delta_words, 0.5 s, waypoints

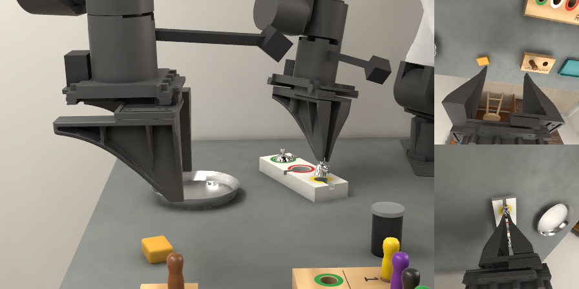R 135 252 859, -17 98 -15, -83 -22 -51, 6. L -36 193 594, 2 100 2, -5 2 -100, 75. Camera 308, 0 27 96, 100 1 0

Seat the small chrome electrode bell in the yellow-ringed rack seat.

R down 6 tipaway 0 close 6 L right 0 tipaway 0
